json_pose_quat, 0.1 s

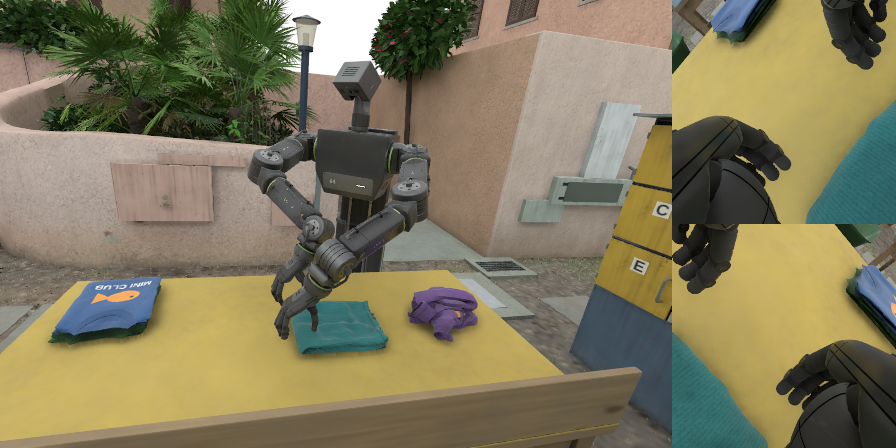R 530 42 844, -11 11 -99, 72 -68 -16, 51, tips 13 7 105, 18 71 106, 3 71 105, -10 72 102, -23 74 92. L 637 126 845, -7 14 -99, -43 89 16, 51, tips 13 -7 104, 18 -72 105, 3 -71 105, -11 -72 102, -24 -74 92. Base. Camera 1204 431 1329, -87 -36 -32, -40 91 7
{"right": {"position": [0.530, 0.042, 0.844], "rotation": [0.073, -0.916, -0.393, 0.030], "gripper": 0.051, "thumb": [0.013, 0.007, 0.105], "index": [0.018, 0.071, 0.106], "middle": [0.003, 0.071, 0.105], "ring": [-0.010, 0.072, 0.102], "little": [-0.023, 0.074, 0.092]}, "left": {"position": [0.637, 0.126, 0.845], "rotation": [0.021, 0.223, -0.972, -0.076], "gripper": 0.051, "thumb": [0.013, -0.007, 0.104], "index": [0.018, -0.072, 0.105], "middle": [0.003, -0.071, 0.105], "ring": [-0.011, -0.072, 0.102], "little": [-0.024, -0.074, 0.092]}, "base": [0.000, 0.000, 0.000]}

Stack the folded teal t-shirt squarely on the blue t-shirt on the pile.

{"right": {"position": [0.526, 0.046, 0.832], "rotation": [0.068, -0.918, -0.389, 0.031], "gripper": 0.052, "middle": [0.004, 0.071, 0.105], "little": [-0.024, 0.074, 0.092]}, "left": {"position": [0.635, 0.129, 0.833], "rotation": [0.017, 0.225, -0.972, -0.072], "index": [0.018, -0.071, 0.105]}}
